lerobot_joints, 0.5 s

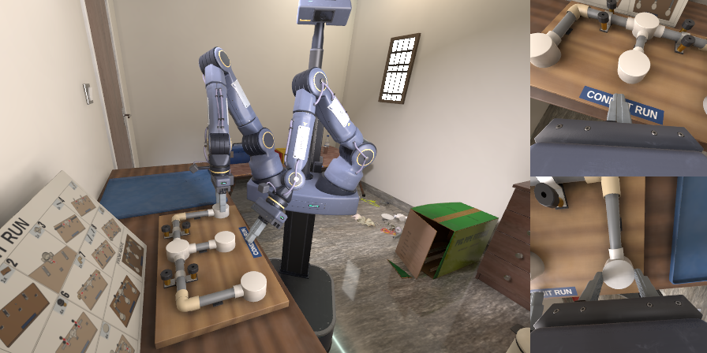R joints 26 16 16 133 -44 36 -99, 311 -274 61, 1 0 -100, -83 -56 0, 57. L joints -64 64 -34 115 -29 -26 37, 442 -123 35, 50 -46 -73, -67 -74 1, 0. Torso joints 533. Base. Camera 1032 40 478, -91 -19 -36, -22 97 4
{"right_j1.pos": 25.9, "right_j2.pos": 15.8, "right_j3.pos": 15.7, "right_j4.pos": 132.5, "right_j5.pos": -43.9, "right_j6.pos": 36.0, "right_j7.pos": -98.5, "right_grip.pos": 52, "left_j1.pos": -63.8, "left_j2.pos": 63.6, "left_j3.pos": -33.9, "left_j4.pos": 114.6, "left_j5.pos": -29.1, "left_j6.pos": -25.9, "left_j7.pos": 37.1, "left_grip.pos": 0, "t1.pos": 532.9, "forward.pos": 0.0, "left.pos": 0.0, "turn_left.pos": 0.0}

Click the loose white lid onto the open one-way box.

{"right_j1.pos": 25.9, "right_j2.pos": 15.2, "right_j3.pos": 15.9, "right_j4.pos": 133.0, "right_j5.pos": -43.2, "right_j6.pos": 36.2, "right_j7.pos": -98.8, "right_grip.pos": 43, "left_j1.pos": -62.7, "left_j2.pos": 64.8, "left_j3.pos": -32.9, "left_j4.pos": 114.2, "left_j5.pos": -30.0, "left_j6.pos": -23.8, "left_j7.pos": 37.5, "left_grip.pos": 0, "t1.pos": 531.4, "forward.pos": 0.0, "left.pos": -0.1, "turn_left.pos": 0.0}
